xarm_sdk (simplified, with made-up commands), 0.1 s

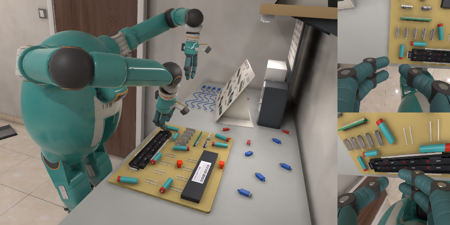R 381 -28 152, -19 45 -88, -23 -89 -40, 14, tips 0 -16 146, 12 15 147, -12 15 147. L 383 233 267, 0 -1 -100, 1 -100 1, 14, tips 0 16 145, 12 -15 146, -12 -15 146. Base. Camera 680 -846 550, -31 87 -38, 93 35 6
right.set_servo_cartesian([381.4, -27.7, 152.4, -155.3, 15.6, -7.3])
right.set_gripper_position(93)
right.move_thumb(0.0, -16.2, 145.5)
right.move_index(11.5, 14.7, 146.7)
right.move_middle(-11.5, 14.7, 146.8)
left.set_servo_cartesian([383.4, 232.7, 266.5, 179.2, -0.2, 0.6])
left.set_gripper_position(92)
left.move_thumb(0.0, 16.1, 145.4)
left.move_index(11.5, -14.7, 146.4)
left.move_middle(-11.5, -14.7, 146.4)
base.move(0.0, 0.0, 0.0)

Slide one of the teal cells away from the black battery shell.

right.set_servo_cartesian([395.0, -76.9, 133.2, -164.6, 8.9, -4.3])
right.set_gripper_position(96)
right.move_thumb(0.0, -16.4, 145.6)
right.move_index(11.5, 15.0, 146.8)
right.move_middle(-11.5, 15.0, 146.8)
left.set_servo_cartesian([383.3, 232.5, 266.3, 179.2, -0.2, 0.6])
left.set_gripper_position(91)
left.move_thumb(0.0, 17.0, 145.5)
left.move_index(11.5, -14.6, 146.7)
left.move_middle(-11.5, -14.6, 146.7)
base.move(-0.2, -0.1, 0.0)
